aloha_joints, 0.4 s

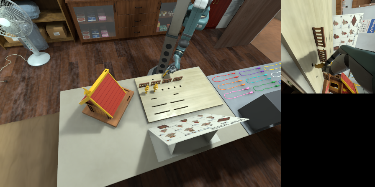R joints 98 50 117 -43 -59, -45 -566 881, -58 -40 -71, 57 -82 0, 0, tips 15 38 124, 16 54 126, 7 44 64. Torso joints 706. Base. Camera -77 -1279 1588, -11 54 -84, 94 32 8
[1.717, 0.879, 2.039, -0.744, -1.028, 0.00, 0.015, 0.038, 0.124, 0.016, 0.054, 0.126, 0.007, 0.044, 0.064, 0.706, 0.000, 0.000, 0.000]

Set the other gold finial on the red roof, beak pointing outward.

[1.715, 0.701, 2.077, -0.624, -1.010, 0.00, 0.016, 0.045, 0.122, 0.017, 0.048, 0.123, 0.007, 0.045, 0.064, 0.706, 0.000, 0.000, 0.000]
